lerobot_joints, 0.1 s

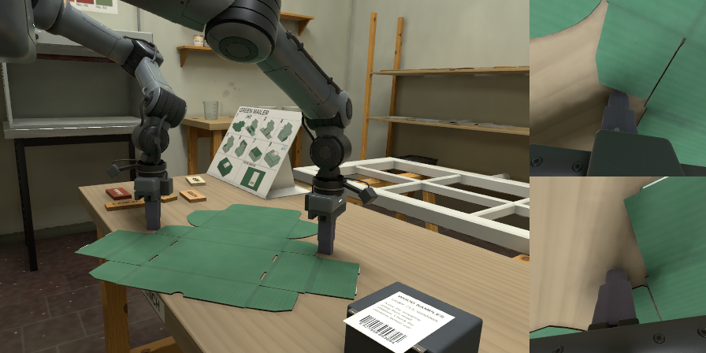R joints 75 12 -113 43 -60 8 2, 600 -190 12, 1 0 -100, -83 -56 -1, 0. L joints 69 24 -113 110 -66 -28 142, 300 96 12, 0 0 -100, -53 -85 0, 0. Torso joints 489. Camera 124 -830 339, 44 87 -22, 89 -45 2
{"right_j1.pos": 74.5, "right_j2.pos": 12.1, "right_j3.pos": -113.0, "right_j4.pos": 43.0, "right_j5.pos": -60.4, "right_j6.pos": 7.7, "right_j7.pos": 2.3, "right_grip.pos": 0, "left_j1.pos": 69.1, "left_j2.pos": 24.0, "left_j3.pos": -113.0, "left_j4.pos": 109.7, "left_j5.pos": -66.2, "left_j6.pos": -28.1, "left_j7.pos": 141.5, "left_grip.pos": 0, "t1.pos": 489.5}

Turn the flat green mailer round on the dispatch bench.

{"right_j1.pos": 74.6, "right_j2.pos": 12.8, "right_j3.pos": -112.4, "right_j4.pos": 45.6, "right_j5.pos": -60.6, "right_j6.pos": 6.5, "right_j7.pos": 3.5, "right_grip.pos": 0, "left_j1.pos": 69.7, "left_j2.pos": 22.7, "left_j3.pos": -113.6, "left_j4.pos": 108.3, "left_j5.pos": -65.3, "left_j6.pos": -27.3, "left_j7.pos": 141.5, "left_grip.pos": 2, "t1.pos": 489.0}
